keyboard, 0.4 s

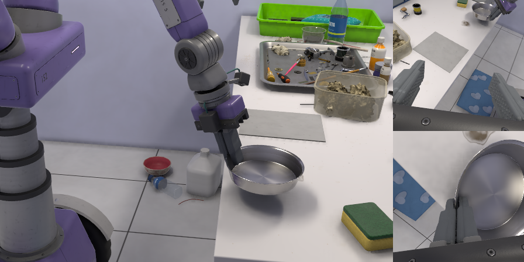R 87 485 880, 34 94 -8, 78 -33 -53, 6. L 68 286 1408, 31 52 -80, -94 5 -33, 94. Camera 551, 1 44 90, 100 -3 0

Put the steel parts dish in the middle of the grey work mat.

R> r3 x5
